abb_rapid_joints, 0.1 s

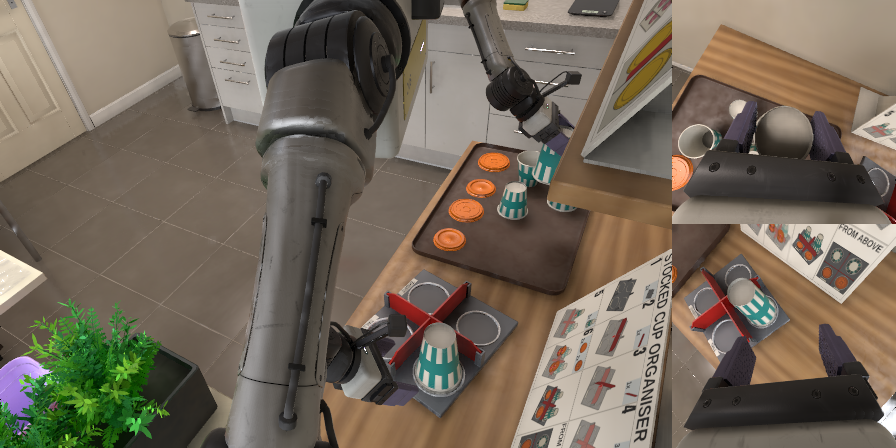R joints 13 68 -115 127 -65 -57 -78, 88 -251 209, 59 39 -71, 55 -84 0, 79. L joints 29 76 -87 123 -23 -47 -77, 364 367 262, 75 -4 -66, -5 -100 0, 62. Torso joints 650. Base. Camera 190 -671 896, -27 71 -65, 96 26 -11
T_ROB_R: MoveAbsJ [12.9,68.1,-115.3,127.3,-65.3,-57.1,-78.2], vmax, fine, tool0;
T_ROB_R: g_MoveTo 78.7;
T_ROB_L: MoveAbsJ [28.9,75.7,-86.8,122.6,-23.4,-46.8,-77.0], vmax, fine, tool0;
T_ROB_L: g_MoveTo 62.2;
Set_torso [650.3];
Set_base [0.0,0.0,0.0];

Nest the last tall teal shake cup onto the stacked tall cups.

T_ROB_R: MoveAbsJ [12.9,68.1,-115.3,127.3,-65.3,-57.2,-78.2], vmax, fine, tool0;
T_ROB_L: MoveAbsJ [27.1,72.0,-88.1,127.6,-25.2,-51.9,-81.8], vmax, fine, tool0;
T_ROB_L: g_MoveTo 62.0;
Set_base [0.0,0.1,0.0];
